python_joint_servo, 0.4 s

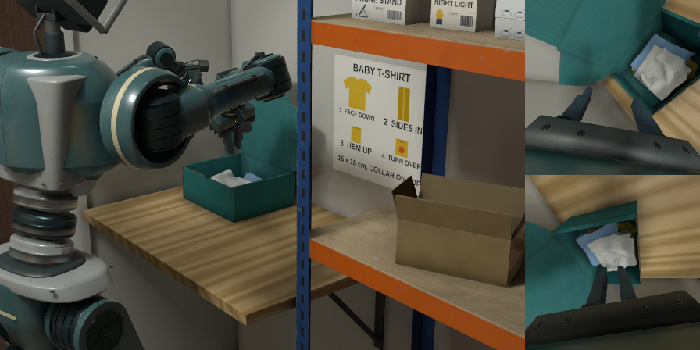R joints 96 8 -109 67 -89 51 -11, 610 39 186, 36 27 -89, -91 32 -27, 20. L joints 60 23 -34 75 38 -80 -55, 685 197 250, 61 -15 -78, -79 -20 -58, 70. Torso joints 437. Base. Camera -936 -1166 754, 77 55 -31, 58 -81 -1
right.servo_j([1.678, 0.133, -1.895, 1.170, -1.545, 0.894, -0.200])
right.gripper.move(0.020)
left.servo_j([1.050, 0.394, -0.596, 1.312, 0.669, -1.399, -0.966])
left.gripper.move(0.070)
torso.move(0.437)
base.move(0.000, 0.000, 0.000)

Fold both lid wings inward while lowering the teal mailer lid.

right.servo_j([1.688, 0.158, -1.895, 1.199, -1.546, 0.897, -0.198])
left.servo_j([1.035, 0.401, -0.588, 1.379, 0.489, -1.356, -0.748])
